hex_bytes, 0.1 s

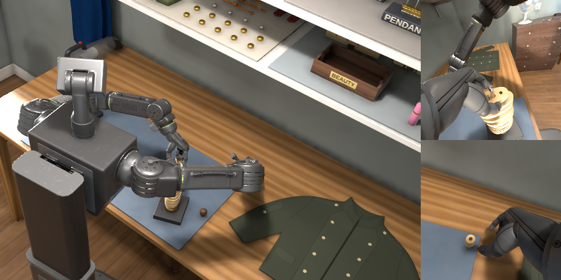R 317 1507 1372, -25 93 28, 75 0 66, 25, tips 13 14 104, 13 65 105, 6 37 62, -9 34 56, -18 33 50. L 28 1324 1221, -10 87 -48, -97 1 23, 16, tips 14 -20 104, 13 -60 105, 5 -38 52, -8 -36 47, -18 -35 42. Base. Camera 1596, 8 70 71, 99 -11 0

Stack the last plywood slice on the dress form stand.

800800800800800800B118008008008008008008008008008008008008008008007F17FC80A800800800FC37F581880A8007DD80C800800800800800800800800800800800800
